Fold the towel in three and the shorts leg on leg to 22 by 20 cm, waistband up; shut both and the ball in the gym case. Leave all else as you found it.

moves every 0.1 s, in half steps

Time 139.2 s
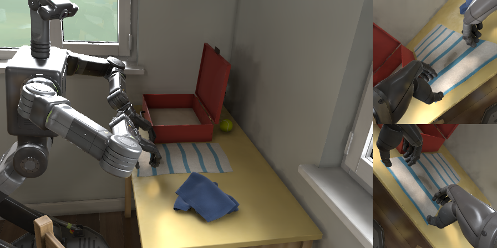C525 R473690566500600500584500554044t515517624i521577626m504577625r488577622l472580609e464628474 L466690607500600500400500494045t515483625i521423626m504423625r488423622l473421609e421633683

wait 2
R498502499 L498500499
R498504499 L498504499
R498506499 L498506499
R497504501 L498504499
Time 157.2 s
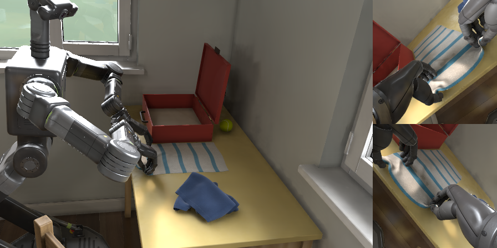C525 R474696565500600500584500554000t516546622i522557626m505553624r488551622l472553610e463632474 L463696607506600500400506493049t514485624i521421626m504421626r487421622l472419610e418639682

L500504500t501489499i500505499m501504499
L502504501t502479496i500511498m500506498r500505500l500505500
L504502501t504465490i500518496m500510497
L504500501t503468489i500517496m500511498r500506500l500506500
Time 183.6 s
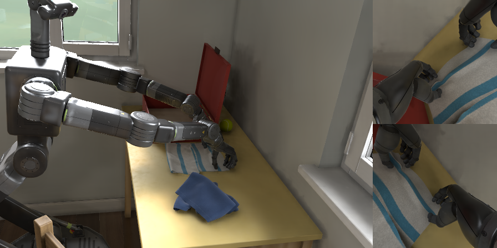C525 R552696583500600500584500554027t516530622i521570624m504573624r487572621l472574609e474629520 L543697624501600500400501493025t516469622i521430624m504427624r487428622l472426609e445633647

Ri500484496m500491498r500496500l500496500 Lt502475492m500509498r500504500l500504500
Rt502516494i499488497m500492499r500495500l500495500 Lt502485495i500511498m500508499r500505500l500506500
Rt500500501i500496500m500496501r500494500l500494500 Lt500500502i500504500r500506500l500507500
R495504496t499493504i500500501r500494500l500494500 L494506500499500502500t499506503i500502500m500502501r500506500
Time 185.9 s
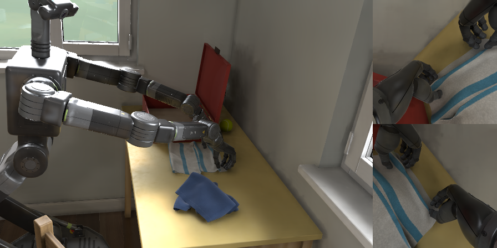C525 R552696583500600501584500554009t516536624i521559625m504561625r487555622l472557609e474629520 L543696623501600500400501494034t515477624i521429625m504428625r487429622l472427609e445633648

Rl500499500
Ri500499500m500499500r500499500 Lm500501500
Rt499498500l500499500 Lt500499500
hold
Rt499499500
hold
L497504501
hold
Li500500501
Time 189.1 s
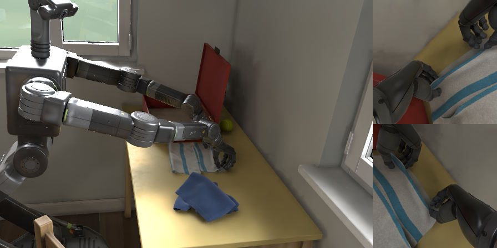C525 R552696583500600501584500554008t516536624i521558625m504560625r487554622l472556609e474629520 L543697623501600500400501494018t515467623i521435625m504434625r487435622l472433610e445633648

Lt505463481i499521492m500511496r500503500
L497500501t504476486i500516494m500509497r500503500l500503500
L497502501t504476486i500518494r500503500l500503500
Li500518493m501508498r500503500l500503500
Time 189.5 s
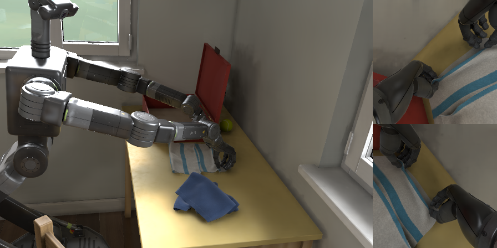C525 R552696583500600501584500554008t516536624i521558625m504560625r487554622l472556609e474629520 L543697623501600500400501494000t517453619i521440623m504441623r487439622l472437609e445633648

Lt503475485i499520492r500503500l501503500
Lm501508498r500503500l501503500
L498504499t503476486i496521492m500508497r500503500l500503500
Lt503477486m500508497
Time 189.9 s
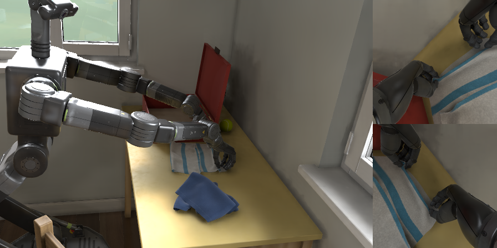C525 R552696583500600501584500554008t516536624i521558625m504560625r487554622l472556609e474629520 L543697623501600499400501494000t516450618i522440624m504444623r487443622l473441610e445633648

Li497522491r500502500l500502500
L496506505t506476485i502524490m501508497r500502500l500502500
hold
hold
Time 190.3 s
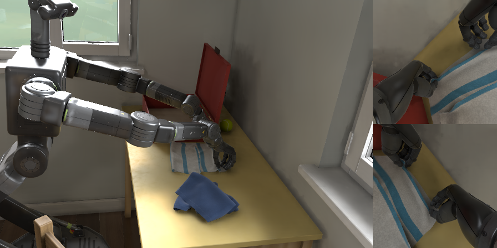C525 R552696583500600501584500554008t515536623i521558625m504560625r487554622l472556609e474629520 L543697623502600499400502494000t515449618i520439625m503444624r487446622l472444609e445633648

Lt505475485m501509496r500501500
Li500525490l500501500
R497500497t500498501
R496498499t500497501i500502500m500501500r500503500l500503500 Lt505475484
R499494497t500494501i500505500m500503500r500508500l500508500 Li498526489r500501500
R499488497t499488500i500511500m500510500r500514500l500514500 Lm501509496
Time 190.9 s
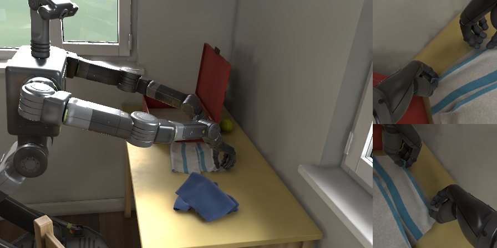C525 R551696583500600500584500554011t516535624i521560625m504561625r487558621l472560609e474629519 L543696624502600500400502494000t516449619i522439626m504445624r487447622l472445609e445633648

R499484497t499482500i500515500m500515500r500517500l500517500 Lt504474484l500501500
R496482499t500484500i500515500m500515500l500515500
R496486499498500499500t500490500m500509500r500511500l500510500 Lm501509495r500501500
R496490499t500496500r500506500 Lt504474483m501510495
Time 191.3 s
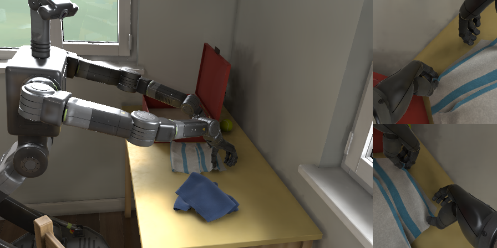C525 R551693583500600500584500554047t515516624i521578625m504578625r487577622l472580609e474627518 L543696624502600500400502494000t517449619i524440626m504445624r487448622l472446609e445633648

R494494500
R487494500
R481496500500502500500
R482496498
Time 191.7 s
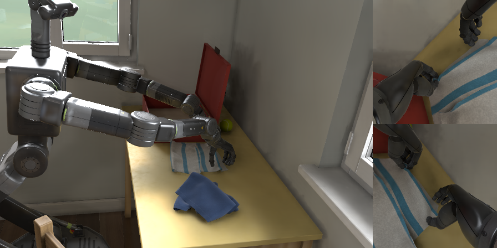C525 R549693583500600499585500553049t515515624i521578625m504578625r487579622l472580609e475627516 L543696624502600500400502494000t517449619i524440626m505445624r487448622l472446609e445633648

R484498497500502500500
R490498499
R494504500
R497506501
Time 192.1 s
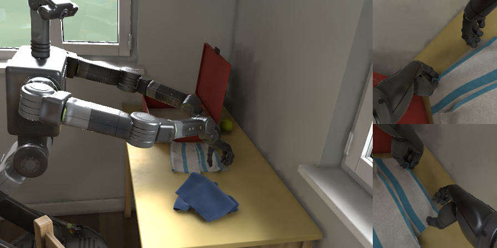C525 R547693583500600499585500553049t515515624i521578625m504578625r487579622l472580609e475626513 L543696624502600500400502494000t517449619i524440626m505445624r487448622l472446609e445633648

R498510499
R498508499
R498506499
hold
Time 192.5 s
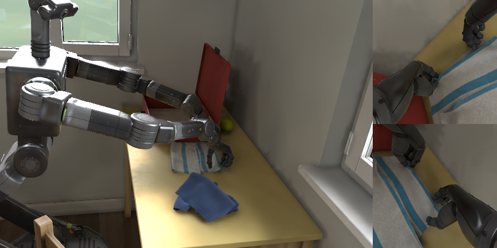C525 R547695583500600499585500553049t515515624i521578625m504578625r487579622l472580609e474627514 L543696624502600500400502494000t517449619i524440626m505445624r487448622l472446609e445633648

hold
hold
R502500501
R508502501503500499500
R512504502
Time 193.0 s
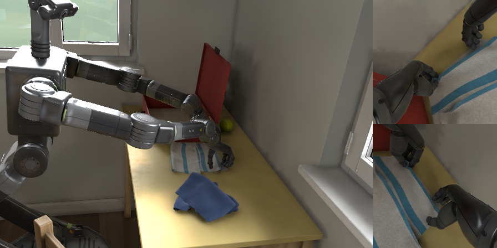C525 R549695583501600500585499553049t515515624i521578625m504578625r487579622l472580609e474628515 L543696624502600500400502494000t517449619i524440626m505445624r487448622l472446609e445633648

R508504502
R501504503
R498504499
R498504499
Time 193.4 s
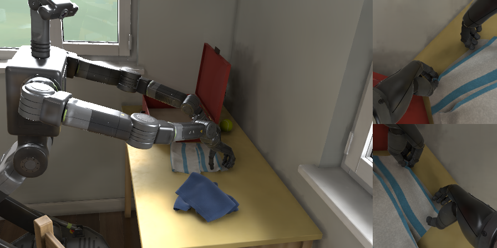C525 R549696583501600501585499553049t515515624i521578625m504578625r487579622l472580609e474629516 L543696624502600500400502494000t517449619i524440626m505445624r487448622l472446609e445633648

R499504497
R498506499
hold
Rt500505500i500496500m500496500r500496500l501497500
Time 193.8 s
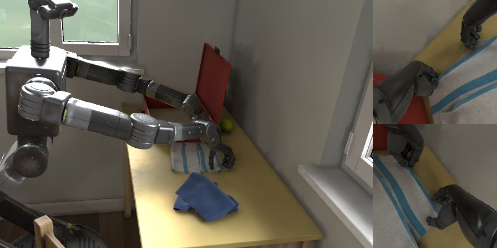C525 R549696583501600501585499553049t515515624i521578625m504578625r487579622l472580609e474629517 L543696624502600500400502494000t517449619i524440626m505445624r487448622l472446609e445633648

R499504497t501515499i499493500m500497500r500495500l501495500
Rt503532493i499485498m500493499r500495500
Rt504541485i499479495m500489497r500496500l500496500
Rt504533486i500480494m500487497r500494500l500494500
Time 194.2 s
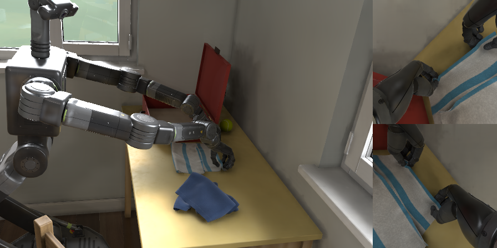C525 R549697583501600501585499553001t517549616i520561623m504568623r487572622l473574609e474629517 L543696624502600499400502494000t517449619i524440626m505445624r487448622l472446609e445633648

R496502499t501513495i500489497m500491499r500492500l500492500
Rt500501502i500493499m500496501r500492500l500492500
R498502499t499495504i500495500m500499501r500493500l500493500
R498504499t498491505i500497500m500499501r500495500l500495500
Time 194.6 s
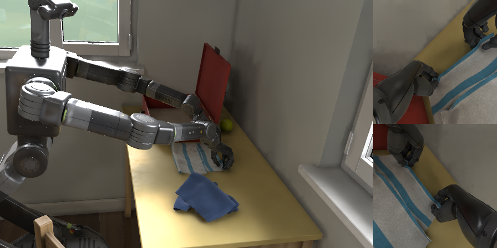C525 R549697583501600501585499553000t517547619i521561624m504563624r487562622l473564609e474629516 L543696624502600500400502494000t517449619i524440626m505445624r487448622l472446609e445633648

Rt498490504i500498500r500496500l500496500
Rl500498500
Rt500493502i500502501m500502501r500501500l500502500
Rt500490502i500505501m500504501r500506500l500506500
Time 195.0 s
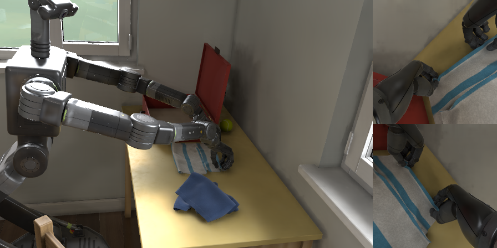C525 R549697583501600501585499553009t516537622i521560624m504562624r487561622l472563609e474629517 L543696624502600500400502494000t517449619i524440626m505445624r487448622l472446609e445633648

Rt499489502i500506501m500505501r500507500l500507500
Rt499490502i500507501
Rt499491502i500506501m500503501
Rt500499501i500499501m500498501r500497500l500496500
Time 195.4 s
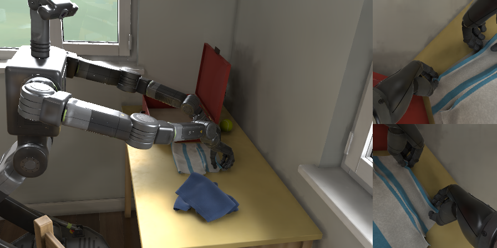C525 R549696583501600501585499553021t515530624i521566625m504566625r487567622l472569609e474629517 L543696624502600500400502494000t517449619i524440626m505445624r487448622l472446609e445633648

Rt501511498i500495499m500498500r500495500l500495500
Rt503527490i500486496m500494498
R496504499t505537481i499480492m500490496r500496500l500497500
Rt504529483i499483493m500491496l500497500
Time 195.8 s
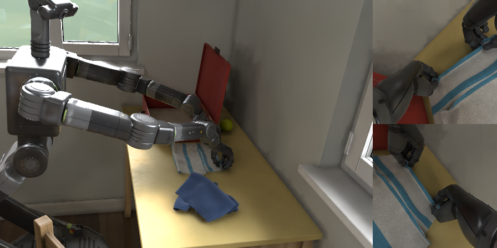C525 R549697583501600501585499553000t516547619i520560623m504559623r487561622l472563609e474629517 L543696624502600499400502494000t517449619i524440626m505445624r487448622l472446609e445633648

R499502497t504525485i499483493m500492497r500498500
R499504497i500482493r500498500l500498500
Rt505525485i500481492m501492497r500498500l500498500
Ri500480492r500498500l500498500
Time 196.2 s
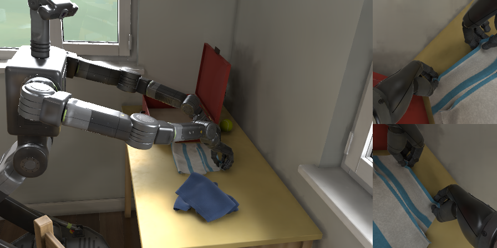C525 R549697583501600501585499553000t516548619i521560624m504558623r487558622l472560609e474629517 L543696624502600500400502494000t517449619i524440626m505445624r487448622l472446609e445633648

Rt504525485i499479492m501492497r500498500l500498500
hold
Rt503524485m500492497r500498500l500498500
Rt503524485r500498500
Rt503525485i493480491m501492497r500498500l500498500
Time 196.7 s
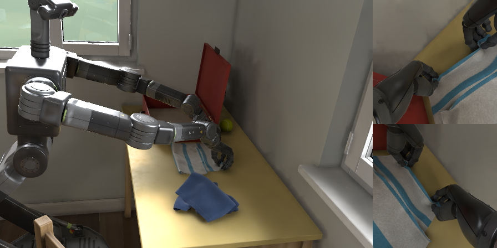C525 R550697583501600501585499553000t517551618i527559624m503556623r487556622l472558609e474629517 L543696624502600500400502494000t517449619i524440626m505445624r487448622l472446609e445633648

Ri493479491m501492497
Rr500499500
R499506496498502499500t506524484i500476490
R497506497t505525484r500499500l501499500
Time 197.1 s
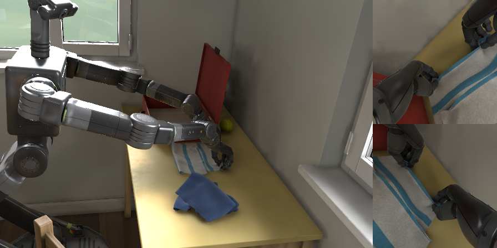C525 R550696583501600501585498553000t515552619i521561625m503556623r487554622l472556609e474629517 L543696624502600500400502494000t517449619i524440626m505445624r487448622l472446609e445633648

hold
Ri499475489m501491496
Rr500499500l500499500
R497504497 L494506498
R499498496i500474489m502491496 L494500498
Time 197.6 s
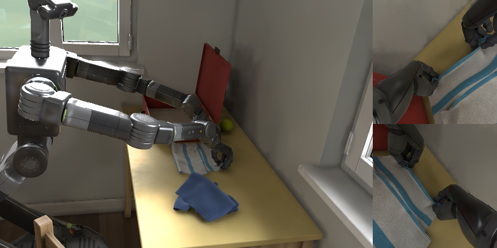C525 R549696584502600501585498553000t514552619i519562625m502556623r487553622l473555609e474629516 L543696624502600499400502494000t517449619i524440626m505445624r487448622l472446609e445633648

R499492496 L494494498502500501500
R498498499500500500500t506526483 L498498499500500500500
R495498503m502490496
Rr500499500l500499500
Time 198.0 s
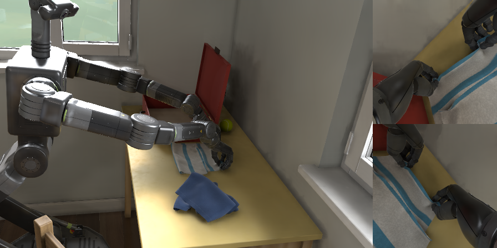C525 R549696583502600501585498552000t517552619i524560626m504555624r487553622l473555609e474629516 L543696623502600499400502494000t517449619i524440626m505445624r487448622l472446609e445633648

Ri496474489m501490495
hold
Rt504527483
Rt505527482m501490495
Ri498473488
Rt505524485i498475489m502491496 L498498499t503476485i495524489m500509495
R498494499t504520489i498477491m502492497 L498494499t502480489i496522491m500508496
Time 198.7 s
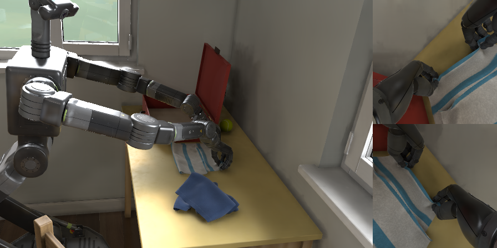C525 R549696583501600501585498552000t516552619i522561626m503555624r487552622l472554609e474629516 L543696623502600499400502494000t518449619i525440626m504445624r487448622l472446609e445633648

R498490499t503517491i498479492m501493497 L498488499t501484492i495519493m500506497l501501500
R498484499500498500500t502515492i498481493r500499500l500499500 L498482499t501487494i492517494
R497480497t502514493i499481493m501494497 L496480499501500498500t501488494i493516494m501505498r500501500
R497476497501498498500t502512494i499482493 L494478498t501489495
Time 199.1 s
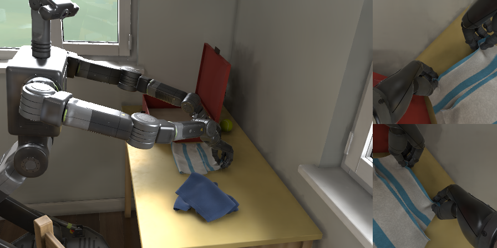C525 R549694583501600501585498553000t516551620i521561627m503555625r487551622l472553609e474628515 L543694623502600500400502494000t516449620i522439627m504446624r487448622l473447609e445632649

R494476498501498498500 L492476498501498498500t501490495
R494474498503498499500t501511495i498483494 L492474499501498498500
R495474496503498499500m500495497 L490474499t501491496i497517494
R493472496t501510495 L486474498501500498500m500504498
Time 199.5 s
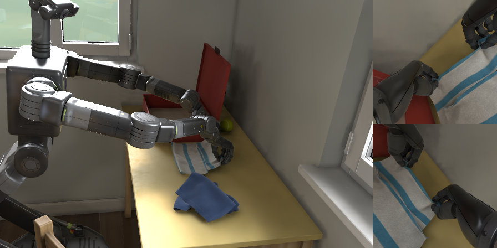C525 R549689583503600502584497554000t516551620i522561627m504555625r487551622l472553609e475626512 L542689623503600500400503493000t517449620i523439627m504446625r487449622l473447609e444630653

R486474498501500496500 L482474496501500496500
R480474496 L478476497501500496500t501491496
R475478494503502497500 L475476494499500496500
R471480491503502497500 L471480493499500496500
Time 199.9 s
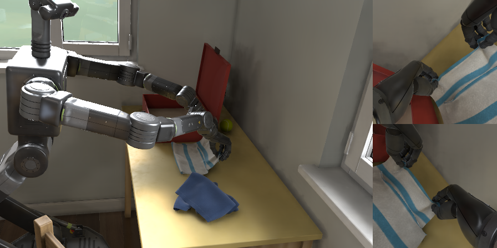C525 R547685582504600502584495554000t516551620i522561627m503555625r487551622l472553609e475623506 L539685623505600501400505493000t516449620i522438627m504446625r487449622l473447609e442629658

R469484492504502495500i498484494 L468484494499500496500t501492496
R469490492e498492472 L468492494501502496500
R469496492503502497500t501510496 L468496494502500494500e486498525
R469500492503502497500 L466500493500500494500i499517494
